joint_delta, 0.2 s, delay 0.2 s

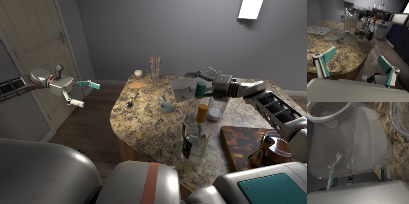R joints 76 70 -78 78 -34 60 -22, 671 -389 223, 51 83 -21, 7 -29 -95, 100. L joints 68 43 -68 86 -56 67 -92, 585 74 182, -5 -96 -26, -100 5 0, 143. Torso joints 327. Camera 7 -291 590, 80 10 -59, 12 -99 0

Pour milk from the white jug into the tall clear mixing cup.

R652528471530284498665490 L499501500502500499500500
